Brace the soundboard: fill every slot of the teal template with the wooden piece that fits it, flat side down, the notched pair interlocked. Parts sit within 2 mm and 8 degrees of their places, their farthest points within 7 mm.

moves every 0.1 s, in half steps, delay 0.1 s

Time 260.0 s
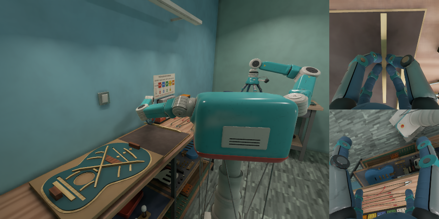C516 R649555516499600499401499515126t500427623i572500623m500572623r428500623e709520481 L461624567500600500482500598012t500512624i513500624m500487623r487500623e459577495

L465476404498506499500
L463488402498504499500e452474404
L463496402500504500500e460474403
L463498402500506500500
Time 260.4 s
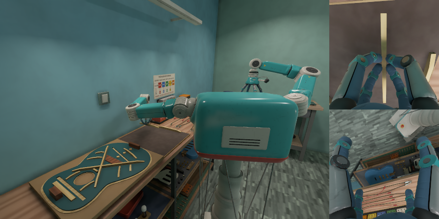C516 R649555515499600499401499515126t500427623i572500623m500572623r428500623e709521481 L453618548500600500486500599012t500512624i513500624m500487623r487500623e446571476

L465498404498506499500
L466500405498506499500
L465500404498506499500e490500403
L462500401497504500500e498518403
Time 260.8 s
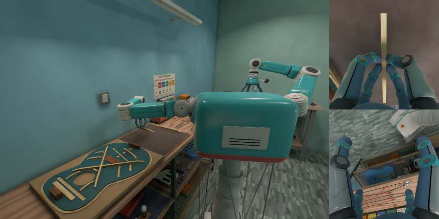C516 R649555515499600499401499515126t500427623i572500623m500572623r428500623e709520481 L446618527500600501491499600012t500512624i513500624m500487623r487500623e440563454

L460498400499504502500
L462496401499504502500
L462498401498504499500
L463498402498506499500
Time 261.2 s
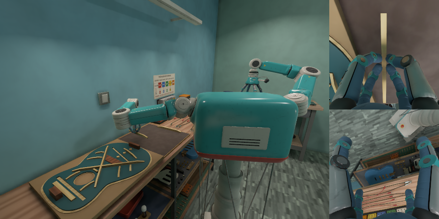C516 R649555515499600499401500515126t500427623i572500623m500572623r428500623e709520481 L438618506500600500494500600012t500512624i513500624m500487623r487500623e441568433

L463498402499506502500
L465498404499506502500
L465500404500506500500
L463500402500506500500t500496498m500504499r503501499e538514426
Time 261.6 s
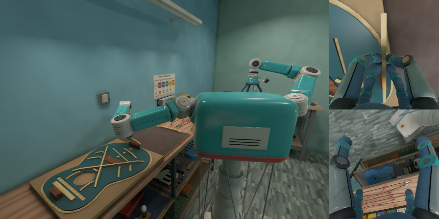C516 R649555515499600499401500515126t500427623i572500623m500572623r428500623e709520481 L430618485500600500499500600012t500512624i513500624m500487623r487500623e446570414

L465502406e540530440
L470512420497504500500e536526452
L476522435497506500500e528510463
L484520458
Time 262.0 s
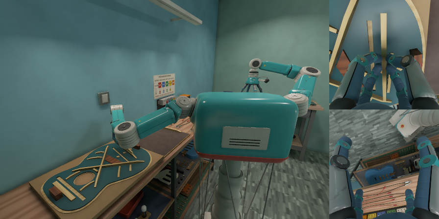C516 R649555515499600499401500515126t500427623i572500623m500572623r428500623e709520481 L423619465500600500502500600012t500512624i513500624m500487624r487500623e455574400

L493512480500502500500
L498504493
hold
L500500500
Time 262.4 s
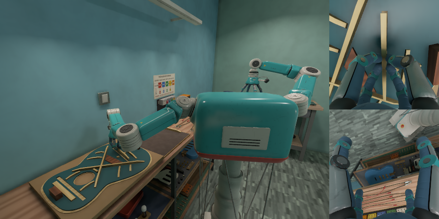C516 R649555515499600499401500515126t500427623i572500623m500572623r428500623e709521481 L420623459500600499505501600012t500512624i513500624m500487624r487500623e457575397

hold
hold
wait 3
L502498501
hold
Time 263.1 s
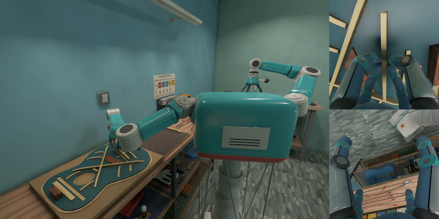C516 R649555515499600499401500515126t500427623i572500623m500572623r428500623e709521481 L420623459500600499505501600012t500512624i513500624m500487624r487500623e457575397

hold
hold
L499504502498502499500
L497510500495502496500
L497512500
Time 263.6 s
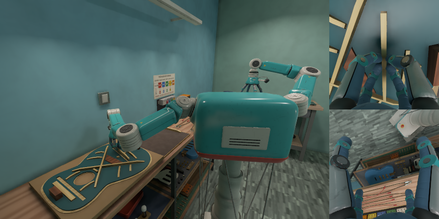C516 R649555515499600499401499515126t500427623i572500623m500572623r428500623e709521481 L420624459500600499505501600012t500512624i513500624m500487624r487500623e457575397

L500510500
L501508498
L501504498
Lm500505498
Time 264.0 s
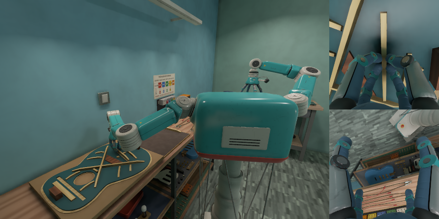C516 R649555515499600499401499515126t500427623i572500623m500572623r428500623e709521481 L420626459501600497505503600012t500512624i513500624m500487624r487500623e457575398

L499498502
L499500502
L499500502
L497502500502500501500
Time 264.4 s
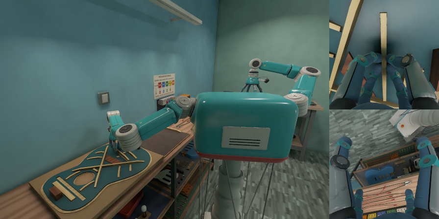C516 R649555515499600499401499515126t500427623i572500623m500572623r428500623e709521481 L420627459501600497505503600012t500512624i513500624m500487624r487500623e456576398

L498502499503500502500
L501502498
L502500497502500501500
hold
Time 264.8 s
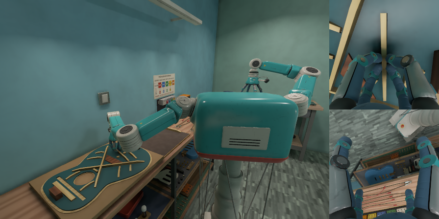C516 R649555515499600499401499515126t500427623i572500623m500572623r428500623e709521481 L420628459500600499505501600012t500512624i513500624m500487624r487500623e457576398

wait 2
L500498500t500497498i496500498m500504498r503500499
Lt500499500i499500500m500501500r501500500
Lt500501500i501500500m500499500r499500500
Lt500502500i502500500m500498500r498500500
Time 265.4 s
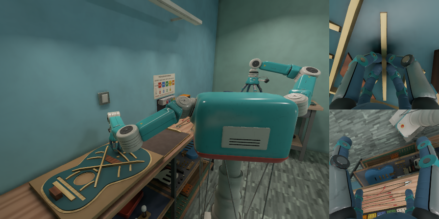C516 R649555515499600499401500515126t500427623i572500623m500572623r428500623e709521481 L420628459500600499505501600013t500513624i513500624m500487624r486500624e457576397

Lt500503500i503500500m500496500r496500500
Lt500504500i505500500m500495500r495500500
Lt500507499i507500499m500494499r493500499
Lt500505499i504500499m500496499r497500499
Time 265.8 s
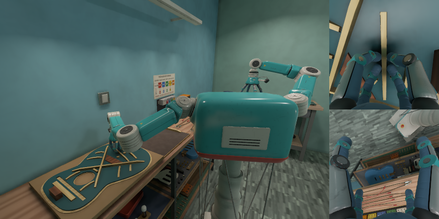C516 R649555515499600499401500515126t500427623i572500623m500572623r428500623e709521481 L420628459500600499505501600020t500516624i517500624m500483624r483500624e457576397

Lt500503499
hold
hold
L500494500
L500490500
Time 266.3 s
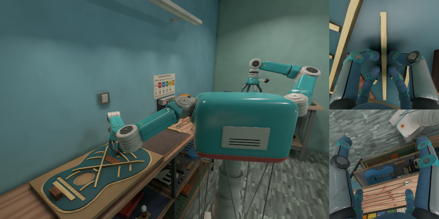C516 R649555515499600499401500515126t500427623i572500623m500572623r428500623e709521481 L420628459500600499505501600027t500520623i520500623m500480623r480500623e457576397

L500488500
L501486498
L501488498
L498492499
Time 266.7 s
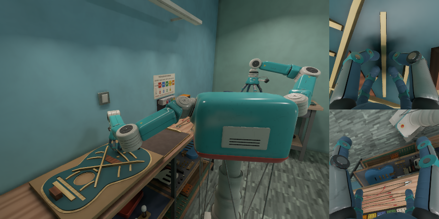C516 R649555515499600499401500515126t500427623i572500623m500572623r428500623e709521481 L420625459500600499505501600027t500520623i520500623m500480623r480500623e457575397

hold
Lt500499500
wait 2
L500492500t500504500i503500500m500497500r496500500
L503484502
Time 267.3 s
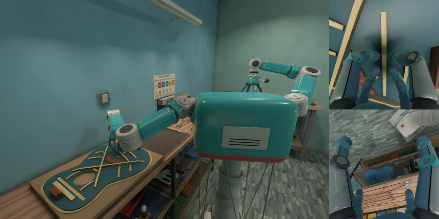C516 R649555515499600499401500515126t500427623i572500623m500572623r428500623e709521481 L420625459500600499505501600027t500520623i520500623m500480623r480500623e457575397

L510476513i503500500
L520474527500498500500
L531480548500496500500
L544490568500494500500
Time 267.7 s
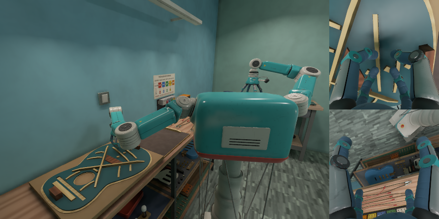C516 R649555515499600499401499515126t500427623i572500623m500572623r428500623e709521481 L423620463500600499504501600033t500524623i523500623m500477623r476500623e456574399

L552498581503494500500
L557498588501494498500
L558498589500494500500
L558498589500494500500e471508576
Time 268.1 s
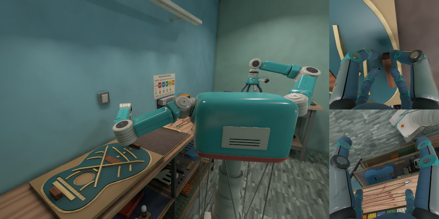C516 R649555515499600499401499515126t500427623i572500623m500572623r428500623e709521481 L435620482500600499500501600034t500524623i523500623m500477623r476500623e450575409

L558498589501494498500e474508581
L558496589501494498500e472482584
L558498589500494500500e472464587
L558498586500494500500e479464594
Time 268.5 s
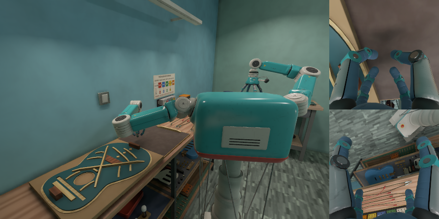C516 R649555515499600499401500515126t500427623i572500623m500572623r428500623e709520481 L448620501500600499495501600034t500524623i523500623m500477623r476500623e443574427

L558498589503494500500e488474596
L558498589503494500500e496480599
L557498588501494498500e503486600
L555498584501494498500e511498598
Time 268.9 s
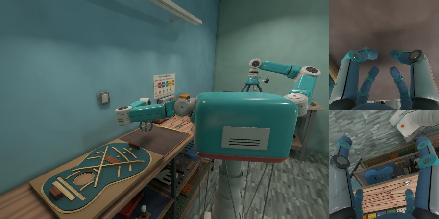C516 R649555515499600499401499515126t500427623i572500623m500572623r428500623e709521481 L460620521500600499491501600034t500524623i523500623m500477623r476500623e440567449

L556500585501494498500e519522594
L557504588e530540597
L560506590503496500500e542550601
L562506591502494501500
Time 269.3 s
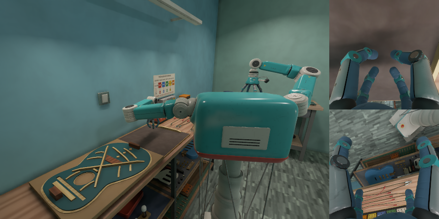C516 R649555515499600499401500515126t500427623i572500623m500572623r428500623e709520481 L472621540500600499487501599034t500524623i523500623m500477623r476500623e444571470

L560506587502494501500
L556504585503494500500
L549504574
L538502559500496500500
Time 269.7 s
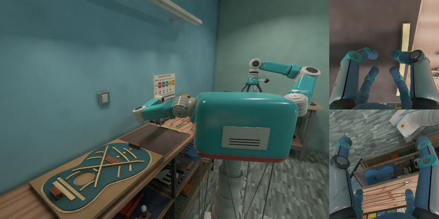C516 R649555515499600499401500515126t500427623i572500623m500572623r428500623e709520481 L485623559500600500482500598034t500524623i523500623m500477623r476500623e456579490

L525500536500496500500
L512500517
L502498504503498500500
hold
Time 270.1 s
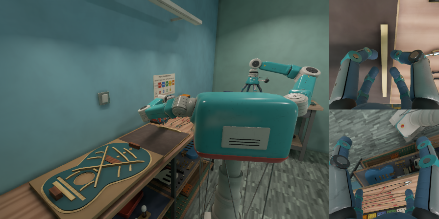C516 R649555515499600499401500515126t500427623i572500623m500572623r428500623e709520481 L490624566500600499480501598034t500524623i523500623m500477623r476500623e463581499

L501498498
L501498498
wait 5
L500496497
hold
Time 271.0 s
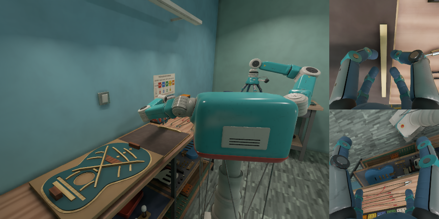C516 R649555515499600499401500515126t500427623i572500623m500572623r428500623e709521481 L490624566500600500480500598034t500524623i523500623m500477623r476500623e463581499

hold
hold
L498508499
L498520499
L500532497
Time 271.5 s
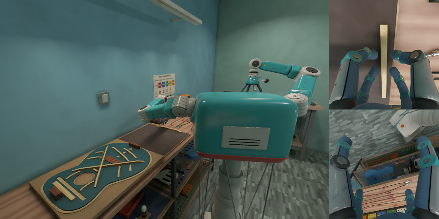C516 R649555515499600499401499515126t500427623i572500623m500572623r428500623e709520481 L490625566500600500480500598034t500524623i523500623m500477623r476500623e463581499

L500536497t500496500i496500500m500505500r503500500
L500528497i495500500r504500500
L500514500t500496500m500506500
L500504500t500496500i495500500m500506500r504500500
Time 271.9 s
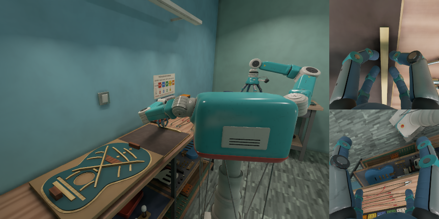C516 R649555515499600499401500515126t500427623i572500623m500572623r428500623e709521481 L490632566500600500480500598027t500520623i520500623m500480623r479500623e464584498

Lt500496500i495500500m500506500r504500500
Lt500496500i495500500m500506500r504500500
Lt500501500i495500500m500501499r505500500
L500498497t500498499i497500499m500505498r502500499
Lt500497498i496500497m500506497r503500498
Li497500498m500505498
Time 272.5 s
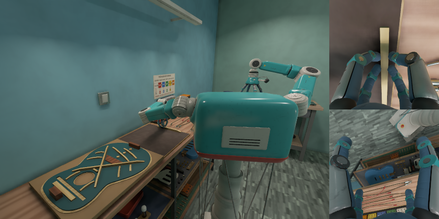C516 R649555515499600499401499515126t500427623i572500623m500572623r428500623e709520481 L490633566500600500480500598021t500518623i516500624m500484624r482500623e464584498

Lt500497499
hold
L498492499
L498484496499498502500
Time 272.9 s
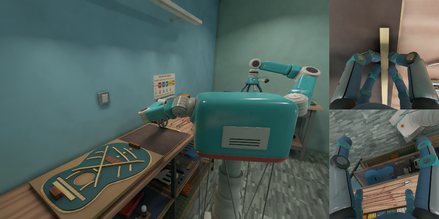C516 R649555515499600499401500515126t500427623i572500623m500572623r428500623e709521481 L490633566500600500480500598020t500518623i516500623m500485624r482500623e464584498

L494464485500486500500
L486448469500474500500
L474440445500466500500e454466458
L465442426500460500500e443458440
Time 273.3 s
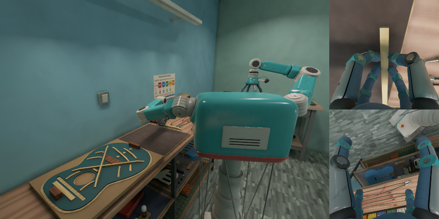C516 R649555516499600499401499515126t500427623i572500623m500572623r428500623e709521481 L488625561500600500467500594020t500518623i516500623m500484624r482500623e461582496

L459458412500456500500e440458423
L456476405500456500500
L455490404498456499500
L454496405498456499500
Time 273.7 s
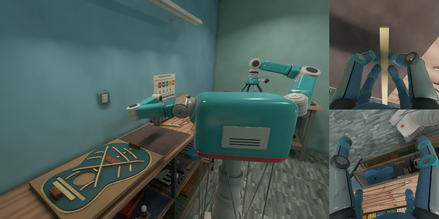C516 R649555515499600499401500515126t500427623i572500623m500572623r428500623e709520481 L478617542500600501439499579020t500518623i516500623m500484624r482500623e448572480

L456496409500458500500e468456403
L460498413500462500500e478470409
L459500412498460499500e486496405
L457498408498458499500
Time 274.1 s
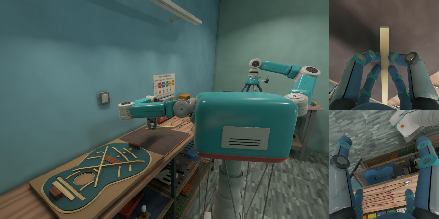C516 R649555515499600499401499515126t500427623i572500623m500572623r428500623e709521481 L469617523500600501418500557020t500518623i516500623m500484624r482500623e441563458

L453498402499456502500
L450498403499456502500
L452496404499456502500
L454498405499456502500
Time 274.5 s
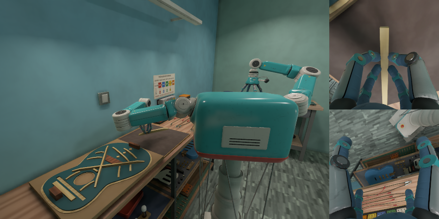C516 R649555515499600499401500515126t500427623i572500623m500572623r428500623e709520481 L459617502500600501404500526020t500518623i516500623m500484624r482500623e441569435

L455498404500458500500
L455498404500456500500
L455498406500456500500
L454498405500458500500e552522417
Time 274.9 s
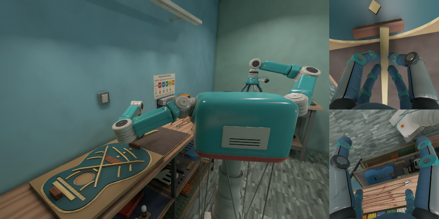C516 R649555515499600499401500515126t500427623i572500623m500572623r428500623e709520481 L449617481500600501400500493020t500518623i516500623m500484624r482500623e449574412

L455498404497458500500
L455498404497456500500
L454498405500456500500
L455498406500456500500
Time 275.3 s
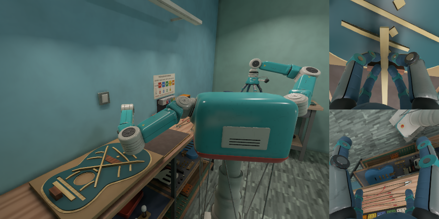C516 R649555515499600499401500515126t500427623i572500623m500572623r428500623e709521481 L439617460500600500408500461020t500518623i516500623m500485624r482500623e460577394

L455498406500456500500
L454498405499456502500
L454498405499458502500
L455498406500458500500e536506475
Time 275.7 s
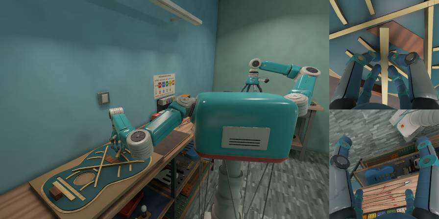C516 R649555515499600499401500515126t500427623i572500623m500572623r428500623e709521481 L429617439499600500426500433020t500518623i516500623m500484624r482500623e471576383

L455498406500456500500e530512483
L455498406499456502500i496501498r503501499e524502485
L455498404499456502500e517496488
L455498404500458500500e510498493
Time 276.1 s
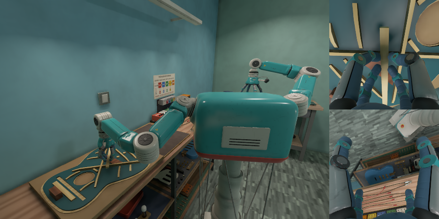C516 R649555515499600499401500515126t500427623i572500623m500572623r428500623e709521481 L419617419499600500451499413020t500518623i516500623m500485624r482500623e478577379

L454498405500458500500e501498498
L454498408499456502500e496496502
L455498406499456502500e489494504
L456500409499458502500e481490508
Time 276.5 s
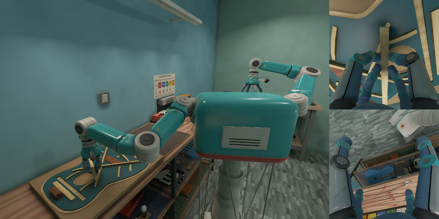C516 R649555515499600499401499515126t500427623i572500623m500572623r428500623e709520481 L409617398499600500482500402020t500518623i516500623m500485624r482500623e478576378

L460510417499458502500e480492510
L468520433500458500500e480496513
L479520454500468500500e484500511
L488512479499482502500i497501499r503501499e492504507
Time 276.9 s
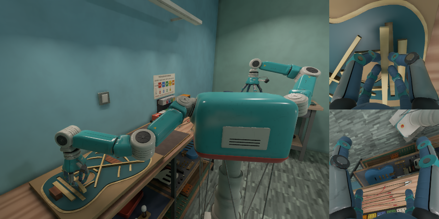C516 R649555515499600499401499515126t500427623i572500623m500572623r428500623e709521481 L402620381500600500513500401020t500518623i516500623m500485624r482500623e474575380

L496506492499490502500
hold
L498498499
hold
hold
